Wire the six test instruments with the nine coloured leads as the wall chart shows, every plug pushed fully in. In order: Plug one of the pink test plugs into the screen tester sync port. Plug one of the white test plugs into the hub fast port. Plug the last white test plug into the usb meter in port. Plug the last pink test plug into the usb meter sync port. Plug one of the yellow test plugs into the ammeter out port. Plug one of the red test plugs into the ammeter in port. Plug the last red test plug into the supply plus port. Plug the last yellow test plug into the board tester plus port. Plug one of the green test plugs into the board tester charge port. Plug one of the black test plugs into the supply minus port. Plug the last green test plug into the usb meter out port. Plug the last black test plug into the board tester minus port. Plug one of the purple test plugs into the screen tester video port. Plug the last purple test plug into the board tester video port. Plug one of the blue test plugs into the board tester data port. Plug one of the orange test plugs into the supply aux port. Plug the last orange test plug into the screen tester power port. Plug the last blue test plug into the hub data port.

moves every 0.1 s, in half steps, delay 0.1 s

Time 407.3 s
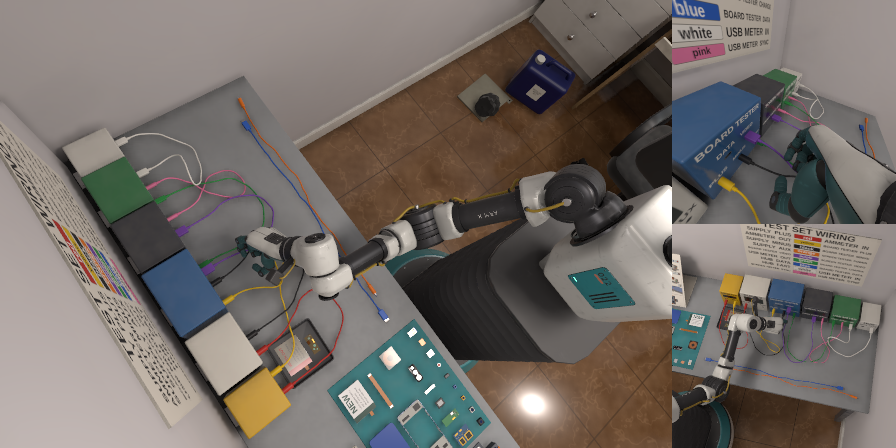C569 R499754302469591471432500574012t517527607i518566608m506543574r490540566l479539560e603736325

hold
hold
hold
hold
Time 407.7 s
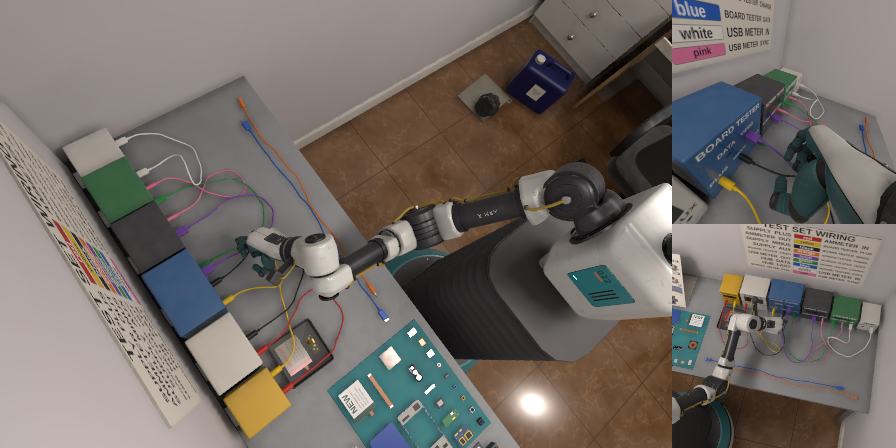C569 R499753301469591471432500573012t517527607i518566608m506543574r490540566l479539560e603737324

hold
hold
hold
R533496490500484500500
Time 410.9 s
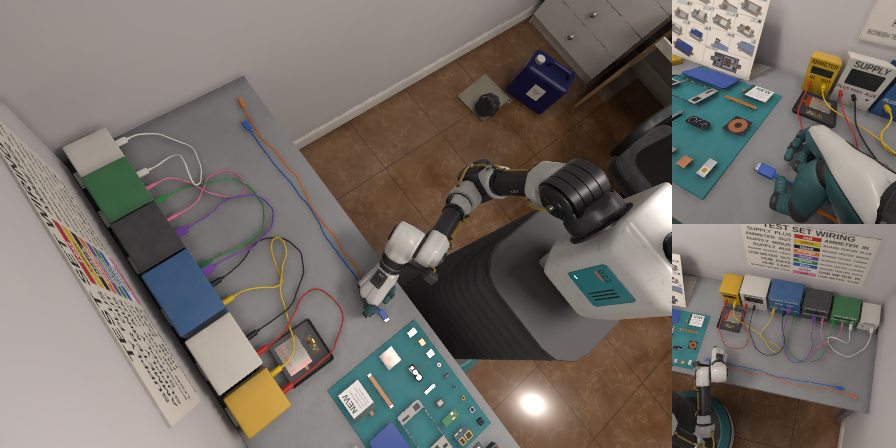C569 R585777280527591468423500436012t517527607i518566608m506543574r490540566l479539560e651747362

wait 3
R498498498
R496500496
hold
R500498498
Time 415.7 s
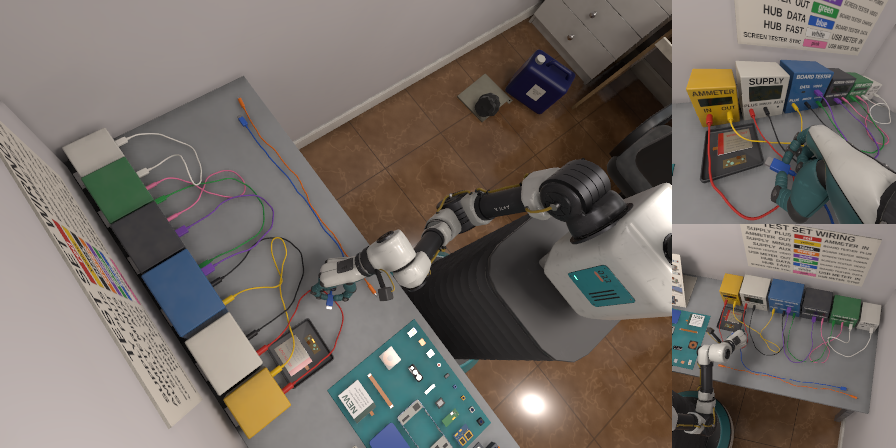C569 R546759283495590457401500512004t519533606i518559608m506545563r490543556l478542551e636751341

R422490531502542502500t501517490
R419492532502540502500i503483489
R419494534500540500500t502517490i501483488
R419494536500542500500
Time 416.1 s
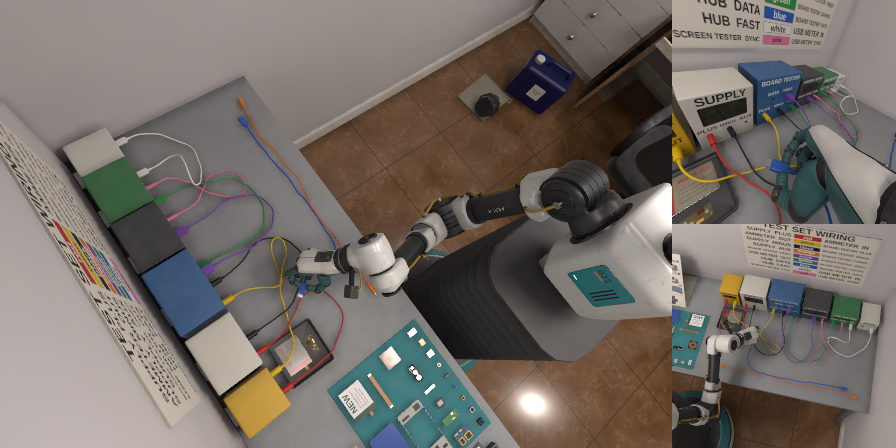C569 R530758289483591461408500539004t518533606i518560608m506545563r490543556l478542551e626749336

R417494536500542502500
R412496532502542502500
R412498526502540500500
R422498519502534500500
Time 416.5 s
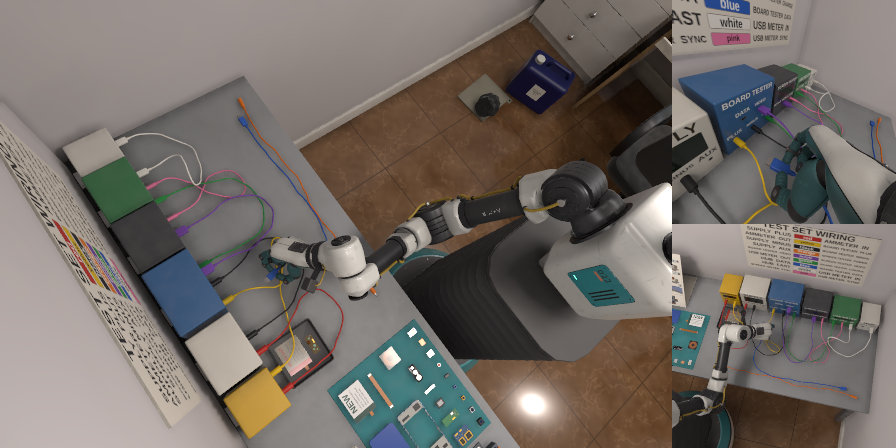C569 R512758297473591467423500564004t519533606i518559608m506545563r490543556l478542551e614744330

R439498512500526502500
R468498504500514502500
hold
R502496500t501516491i503484490
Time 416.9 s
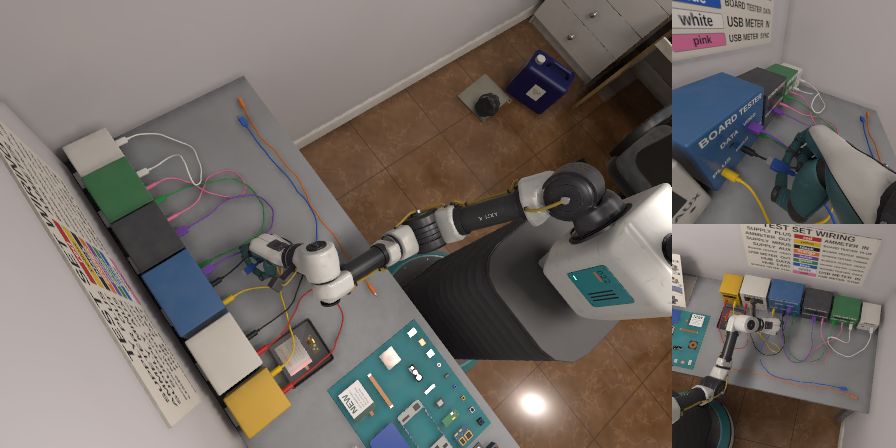C569 R501758299469591471434500575004t519533606i518559608m506545563r490543556l478542551e606738322

Rt500511494i502488493m500500499
Rt500507496i501492495r500501499l500500499
hold
hold
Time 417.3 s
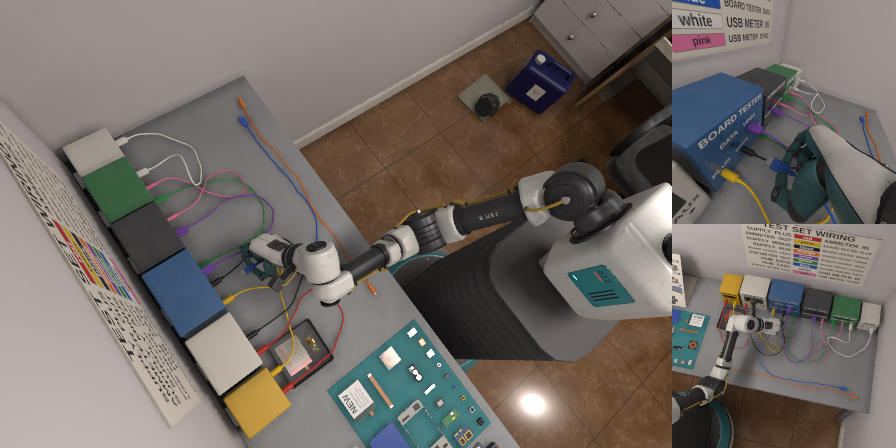C569 R501758299468590472434500575004t519533606i518560608m506545562r490543555l478542550e606738322

Rl500500501
hold
R504494500
hold
R504496500
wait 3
R485502485504502502500
R468510472508504505500
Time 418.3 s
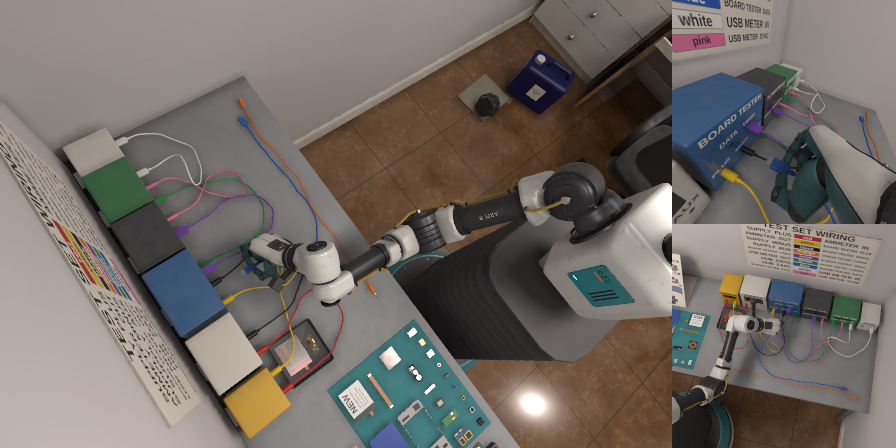C569 R501758299468590472433500575004t519533606i518560608m506545562r490544555l477542551e606738322

R461512463508504507500
R462512465508504507500t500509495i502490494m500500501r500500501l501500500
R464508471t500511494i502488493
R468506478t501513493i503486492
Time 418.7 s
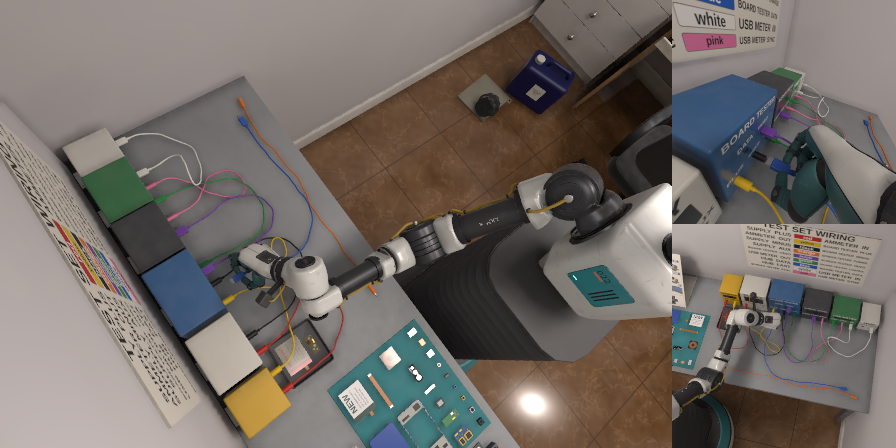C569 R493761294465591477435495576004t519533606i518560608m506545562r490544555l478542551e602734312

R477500484500500502500t501515492i503485491
R485498487t501514492
R489496489t500509495i502490494m500500499r500500499l500500499
R493496491t500507496i500492495
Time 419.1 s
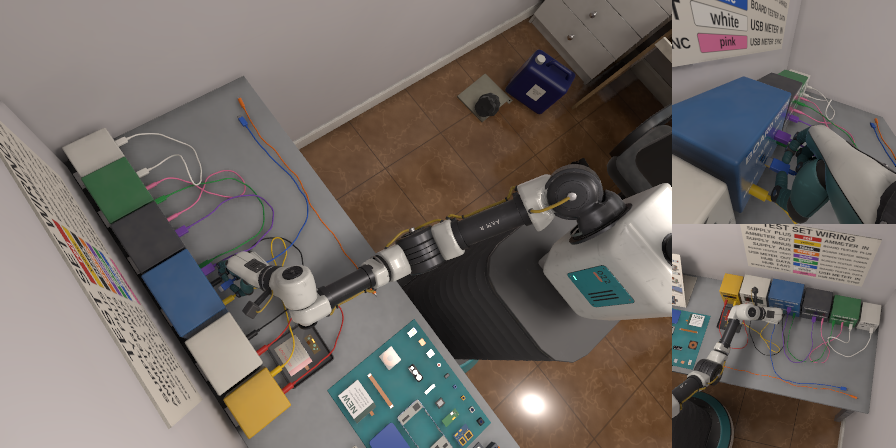C569 R488762290464591478436493576004t519533606i520559608m506545563r490544556l478542551e598729307

R496496494
Rl501500500
R500494498t501508496i501490495
R498496498t502510495i502488494
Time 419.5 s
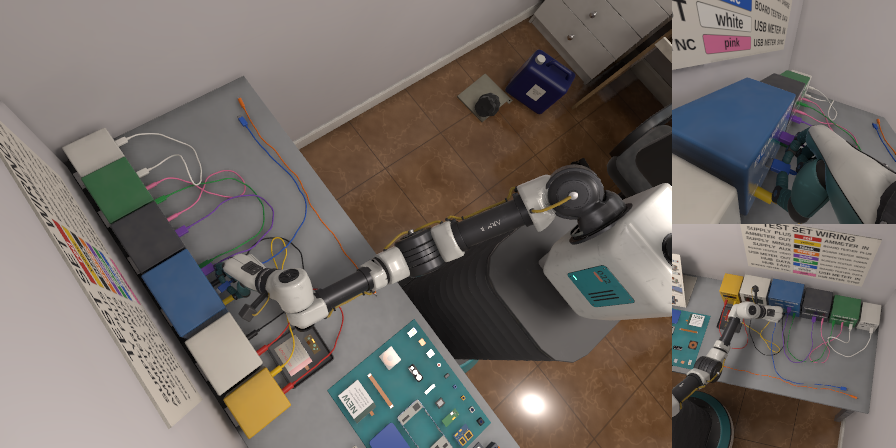C569 R486763289464591478436493576004t518533606i519560608m506545562r490543555l478542550e597727306

R498496496500502500500t502512494i502487493l500500501
R498494494500504500500t502514493i503485491m500500501r500500501
Rt503515492i504484490
R498494494500502502500t504517490i504482488
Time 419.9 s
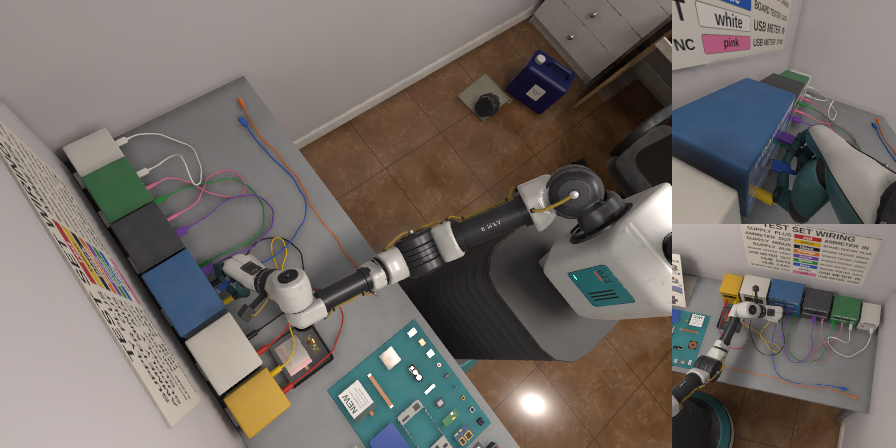C569 R486763289464591478437493577004t517533606i518560608m506545562r490543555l478542551e596726305

hold
hold
R506494502500506500500t504517491
R511494509500512500500
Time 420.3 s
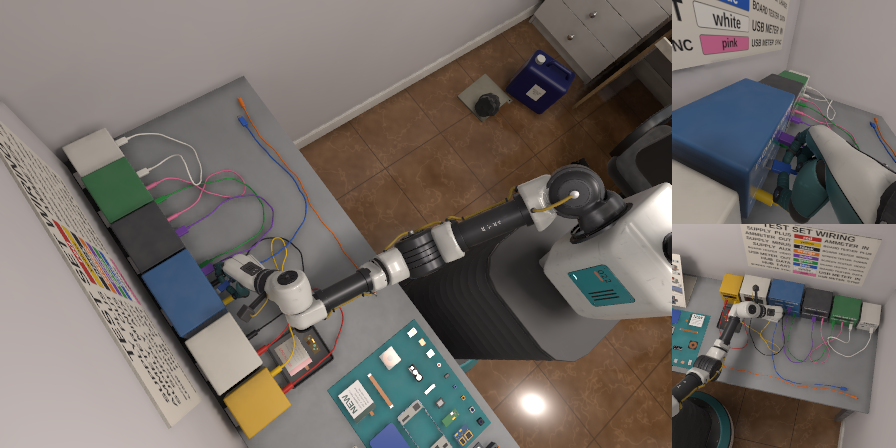C569 R486763289463590479438493578004t516534606i518560608m506545563r490543556l478542551e596726305

R511496509
Rt502513493i503486491m500500499r500500499
Rt501509495i502490494l500500499
Rt501507496i502491495
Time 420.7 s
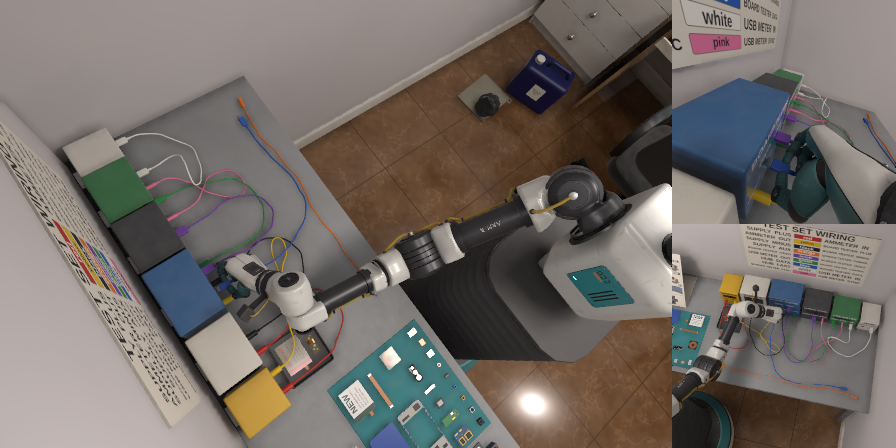C569 R487763290462590481442493581004t519533606i518560608m506545563r490543556l478542551e597726305

Rt500507496
Rl501500500
hold
R504494500500496500500
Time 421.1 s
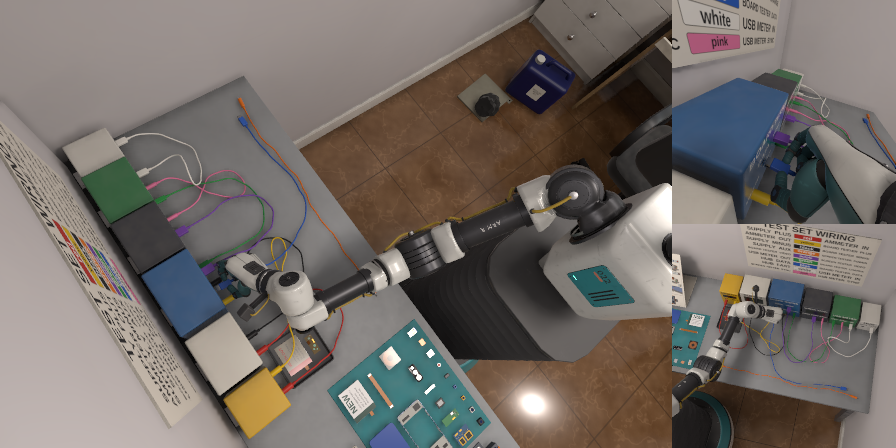C569 R487762290462590481442493581004t519533606i518560608m506545562r490543555l478542550e597727305

R506494502500488500500
R506494502500486500500
R502496498
R496496496
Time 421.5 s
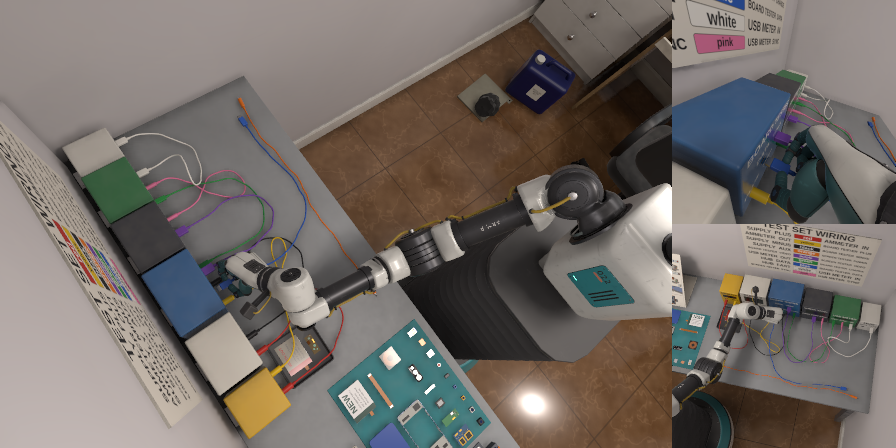C569 R487762290463591478437493577004t519533606i518560608m506545562r490543555l478542550e598728307

R495496492
R496496494
R498494494
R500494496
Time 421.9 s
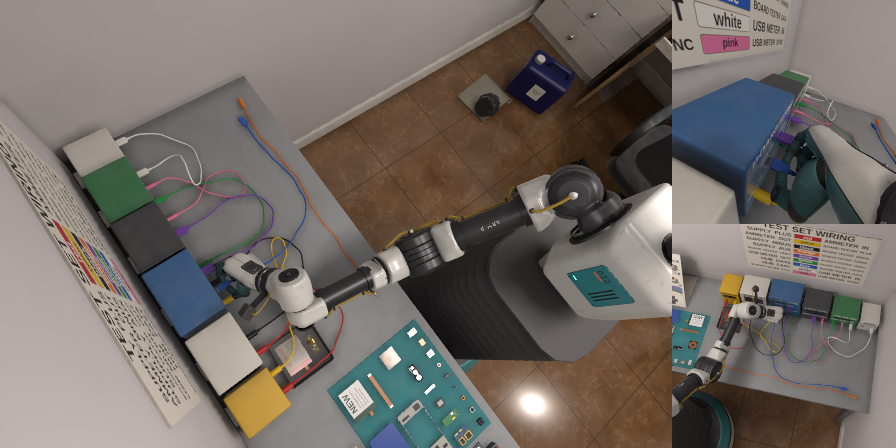C569 R486762289464591478436493577004t519533606i518560608m506545562r490543555l478542550e597727306

R500494494t500508496m500500501
R500496494500502502500t501510495i502489494
R498494494500504502500t501512494i503487493
R498496496t501514493i503485491
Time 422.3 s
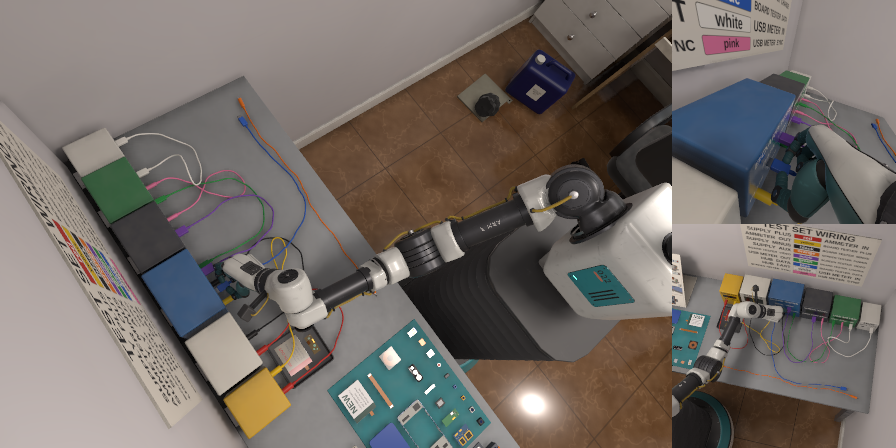C569 R486762289463591478437493577004t518533606i518560608m506545563r490543555l478542550e596726305

Rt501515492i501484490
Rt503516491i500482488
hold
hold
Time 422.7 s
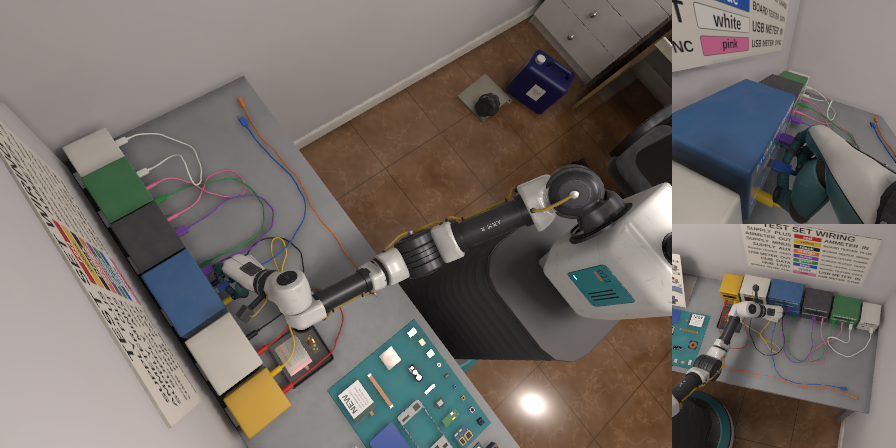C569 R485762289463590479438493578004t517533606i518560608m506545563r490543555l478542550e596725304

Rt503517490
hold
hold
hold
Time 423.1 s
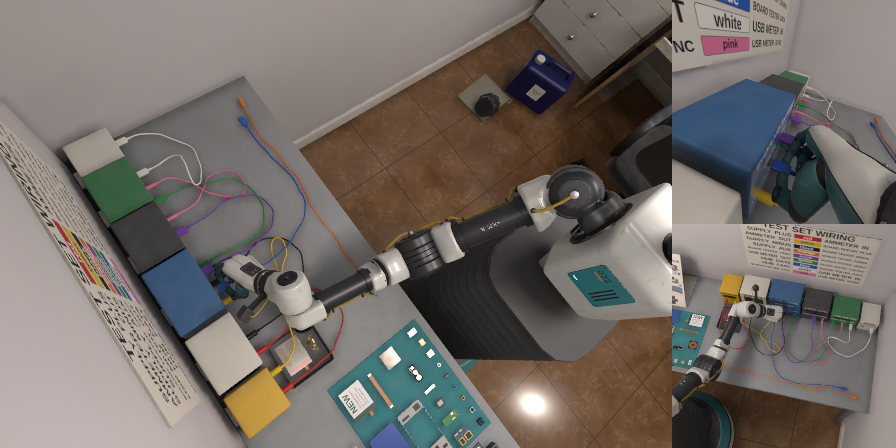C569 R485762289463590479438493578004t518533606i518560608m506545563r490543555l478542550e596726304

hold
hold
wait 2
R500494496500502498500
R498494494498504498500
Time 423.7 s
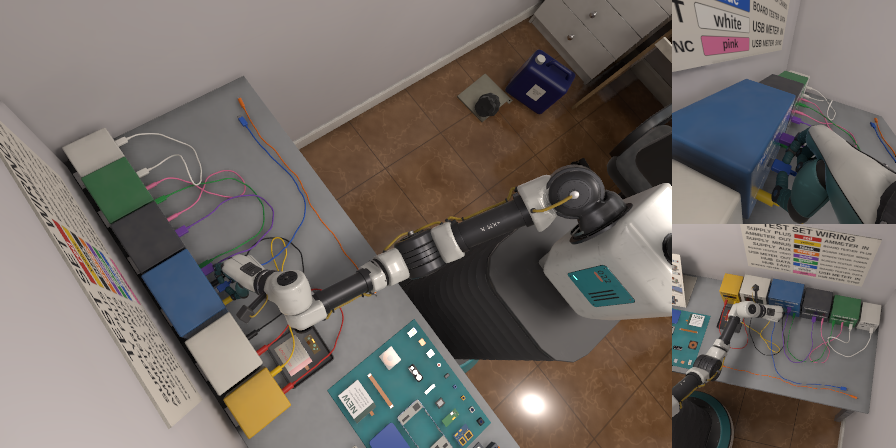C569 R485762289463590479438493578004t518533606i518560608m506545563r490543555l478542550e596726304

R496494494498504500500
R496494494498504500500
R499494490
R499494488500502500500
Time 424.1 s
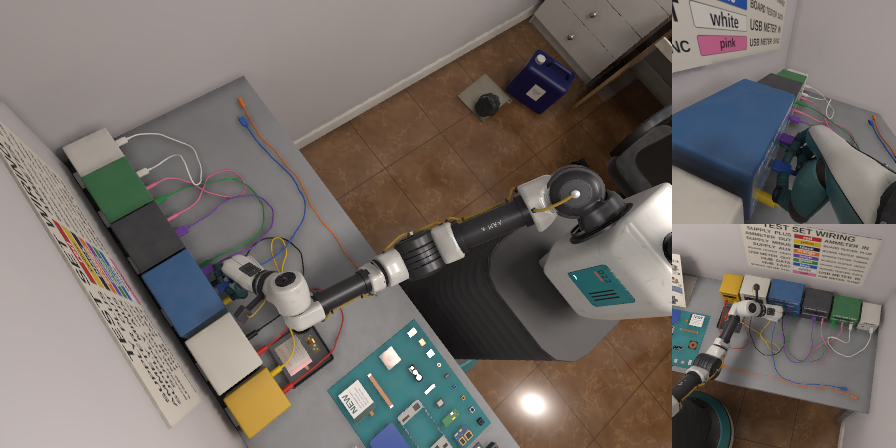C569 R485762289463591479440494580004t517533606i518560608m506545563r490543555l478542550e595724303

R497494490
R495492492
R495494488
R497494486
